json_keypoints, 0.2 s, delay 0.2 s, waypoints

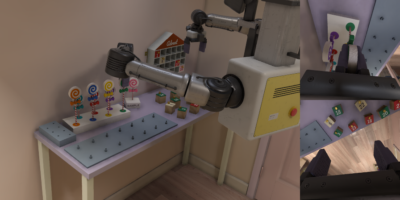R 544 -59 348, 0 0 -100, 0 -100 0, 94. L 586 333 189, 0 0 -100, -98 -19 0, 12. Base. Camera -728 986 764, 78 -48 -41, -50 -86 7
{"right": {"points": [544.1, -58.6, 468.0, 544.0, -1.6, 348.0, 544.0, -115.6, 347.9]}, "left": {"points": [585.5, 333.6, 309.5, 570.1, 330.0, 189.5, 601.4, 336.1, 189.5]}, "base": [0.0, 0.0, 0.000]}

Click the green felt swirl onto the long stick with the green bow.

{"right": {"points": [543.4, -58.7, 468.0, 543.4, -1.7, 348.0, 543.4, -115.7, 348.0]}, "left": {"points": [586.1, 332.9, 309.7, 568.0, 329.4, 189.7, 605.0, 336.6, 189.8]}, "base": [0.2, 0.1, 0.000]}
